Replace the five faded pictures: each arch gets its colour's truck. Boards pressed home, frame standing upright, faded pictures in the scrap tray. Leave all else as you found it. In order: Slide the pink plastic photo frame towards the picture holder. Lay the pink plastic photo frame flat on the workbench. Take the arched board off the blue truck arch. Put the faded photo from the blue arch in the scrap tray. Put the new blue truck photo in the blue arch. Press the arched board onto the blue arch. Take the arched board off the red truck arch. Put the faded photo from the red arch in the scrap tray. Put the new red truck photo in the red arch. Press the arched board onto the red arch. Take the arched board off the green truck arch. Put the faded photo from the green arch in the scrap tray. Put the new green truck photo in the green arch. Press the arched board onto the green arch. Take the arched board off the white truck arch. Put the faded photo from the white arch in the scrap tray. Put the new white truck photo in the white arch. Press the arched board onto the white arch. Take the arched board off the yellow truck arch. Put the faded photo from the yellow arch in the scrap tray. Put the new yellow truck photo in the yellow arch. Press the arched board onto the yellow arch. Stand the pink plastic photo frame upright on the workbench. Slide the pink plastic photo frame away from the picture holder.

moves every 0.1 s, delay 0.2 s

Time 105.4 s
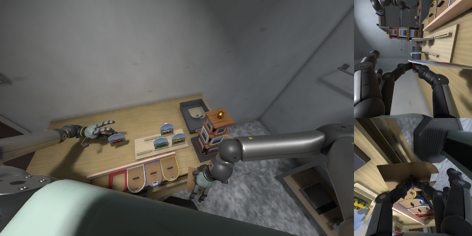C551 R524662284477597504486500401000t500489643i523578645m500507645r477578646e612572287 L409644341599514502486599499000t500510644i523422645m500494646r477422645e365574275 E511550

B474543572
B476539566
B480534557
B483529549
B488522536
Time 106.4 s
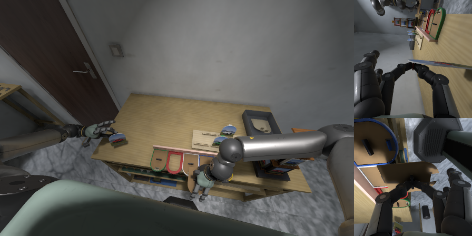C550 R525662284477597504485501401000t500489643i523578645m500507645r477578646e614572288 L411645341599514502486599500000t500510644i523422645m500494646r477422645e367574276 E511550

hold
hold
hold
hold
hold
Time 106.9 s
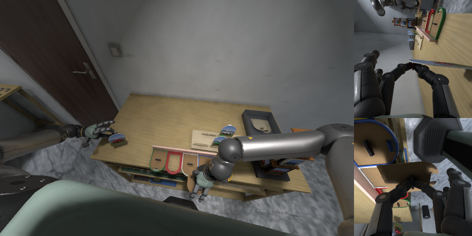C550 R524662284477597504486501401000t500489643i523578645m500507645r477578646e612572288 L409644341599514502486599499000t500510644i523422645m500494646r477422645e365574276 E511550

L509501486503501502500
L517503472507502504500
R500499498 L521502468512504506500
L523502469516506508500
L526502468518508510500
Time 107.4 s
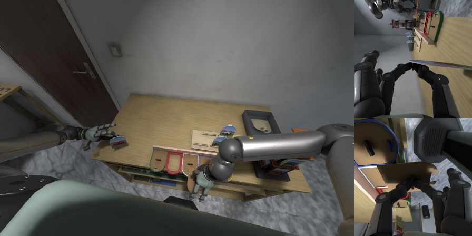C551 R524662284477597504485500401000t500489643i523578645m500507645r477578646e612572288 L413645335599517502483599504000t500510644i523422645m500494646r477422645e363570273 E511550

L533502463521510512500
L540502458524513513500
L546502458525516514500
L548501461525518513500
L552501464525519513500
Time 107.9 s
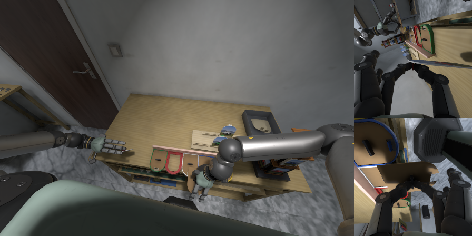C550 R524662284477597504486500401000t500489643i523578645m500507645r477578646e612572288 L430648317593535496470585542000t500510644i523423645m500494646r477422645e359556266 E511550

L553502468524520512500
L555504472523521511500
L556505476522522511500
L559507480521523511500e516533538
L558511487519523510500e526544548
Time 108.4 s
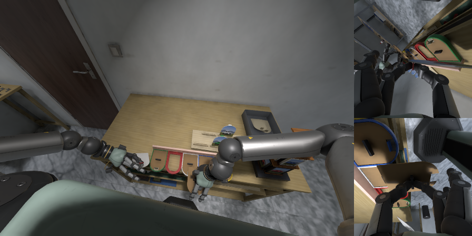C550 R524662284477597504486501401000t500489643i523578645m500507645r477578646e612572288 L457650299579560487477549584000t500510644i523423645m500494646r477422645e359556267 E511550

L558517496518524509500
L555521508516523509500
L542523514510515506500
L527521516
L513513511
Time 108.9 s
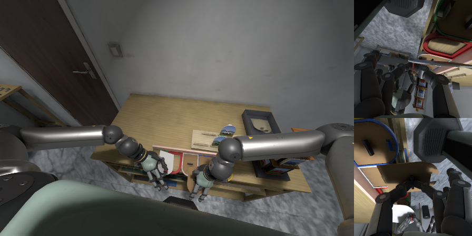C550 R524662284477597504486501401000t500489643i523578645m500507645r477578646e611572288 L487658294559578480514515598000t500510644i523423645m500494646r477422645e376578294 E511550

L503504503
hold
hold
hold
hold
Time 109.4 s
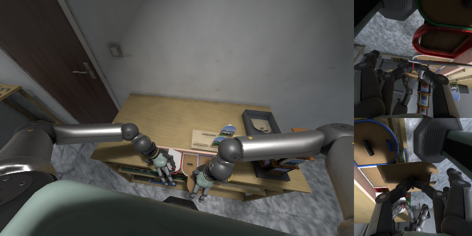C550 R524662284477597504486501401000t500489643i523578645m500507645r477578646e611572288 L494664299556580480518512598000t500510644i523422645m500494646r477422645e384584300 E511550

hold
L499499499
hold
hold
hold
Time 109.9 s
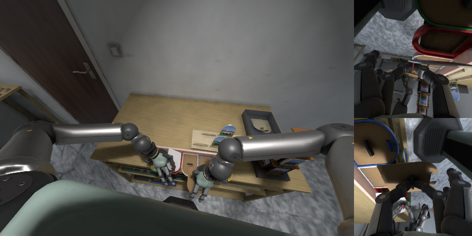C550 R524662284476597504486501401000t500489643i523578645m500507645r477578646e611572288 L494664299556580480518512598000t500510644i523422645m500494646r477422645e384584300 E511550

L501507501501501500500
L502514502502502500500
L502514501
L501510500
L501507502
L501506505499500500500
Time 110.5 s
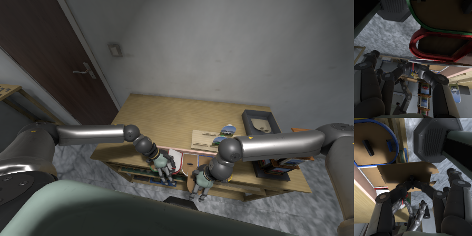C550 R524662284477597504486500401000t500489643i523578645m500507645r477578646e611572288 L494669300556580480520511598000t500510644i523423645m500494646r477422645e385586300 E511550

L500507504498500501500
L499509503498500501500
L499509501
L498509500
L498510498
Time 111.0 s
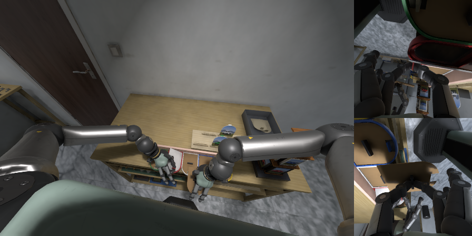C550 R524662284477597504486501401000t500489643i523578645m500507645r477578646e611572288 L494674302556580478520513597000t500509644i523422645m500493646r477422645e387588301 E511550

L498509497
L498506496
L496504495501500500500
hold
hold
